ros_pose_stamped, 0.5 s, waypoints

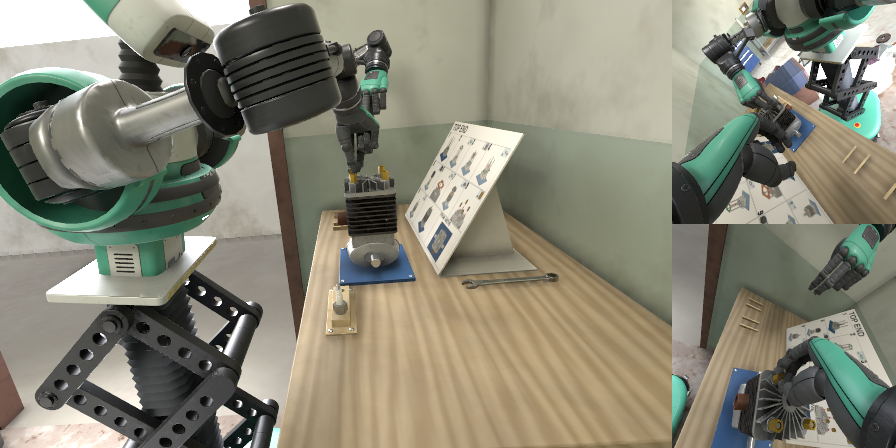R 391 125 212, -1 0 -100, 34 94 -1, 0, tips 10 41 122, 25 57 125, 6 50 121, -9 40 59, -21 40 53. L 442 344 282, 0 0 -100, 34 94 0, 20, tips 15 -30 124, 24 -65 126, 7 -64 125, -10 -40 66, -21 -39 59. Base. Camera 374 -680 347, -4 95 -30, 100 1 -9
right_pose: {position: {x: 0.3907, y: 0.1253, z: 0.2117}, orientation: {x: -0.175, y: -0.985, z: 0.002, w: 0.004}}
right_gripper: {position: 0.0000}
right_thumb: {thumb_x: 0.0099, thumb_y: 0.0408, thumb_z: 0.1222}
right_index: {index_x: 0.0249, index_y: 0.0573, index_z: 0.1254}
right_middle: {middle_x: 0.0056, middle_y: 0.0502, middle_z: 0.1206}
right_ring: {ring_x: -0.0094, ring_y: 0.0400, ring_z: 0.0592}
right_little: {little_x: -0.0210, little_y: 0.0397, little_z: 0.0534}
left_pose: {position: {x: 0.4425, y: 0.3439, z: 0.2821}, orientation: {x: -0.170, y: -0.985, z: 0.002, w: 0.000}}
left_gripper: {position: 0.0199}
left_thumb: {thumb_x: 0.0153, thumb_y: -0.0296, thumb_z: 0.1244}
left_index: {index_x: 0.0236, index_y: -0.0647, index_z: 0.1258}
left_middle: {middle_x: 0.0066, middle_y: -0.0643, middle_z: 0.1254}
left_ring: {ring_x: -0.0096, ring_y: -0.0400, ring_z: 0.0660}
left_little: {little_x: -0.0214, little_y: -0.0392, little_z: 0.0594}
base: {forward: 0.0000, left: 0.0000, turn_left: 0.000}

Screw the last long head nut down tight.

right_pose: {position: {x: 0.3864, y: 0.1296, z: 0.2165}, orientation: {x: -0.636, y: -0.772, z: 0.000, w: 0.000}}
right_thumb: {thumb_x: 0.0164, thumb_y: 0.0392, thumb_z: 0.1231}
right_index: {index_x: 0.0230, index_y: 0.0551, index_z: 0.1246}
right_middle: {middle_x: 0.0055, middle_y: 0.0573, middle_z: 0.1231}
right_ring: {ring_x: -0.0097, ring_y: 0.0415, ring_z: 0.0571}
right_little: {little_x: -0.0208, little_y: 0.0402, little_z: 0.0521}
left_pose: {position: {x: 0.4420, y: 0.3448, z: 0.2821}, orientation: {x: -0.170, y: -0.985, z: 0.002, w: 0.000}}
left_thumb: {thumb_x: 0.0151, thumb_y: -0.0295, thumb_z: 0.1249}
left_index: {index_x: 0.0242, index_y: -0.0649, index_z: 0.1257}
left_middle: {middle_x: 0.0066, middle_y: -0.0644, middle_z: 0.1253}
left_ring: {ring_x: -0.0096, ring_y: -0.0400, ring_z: 0.0661}
left_little: {little_x: -0.0210, little_y: -0.0393, little_z: 0.0586}
base: {forward: 0.0000, left: -0.0001, turn_left: 0.000}
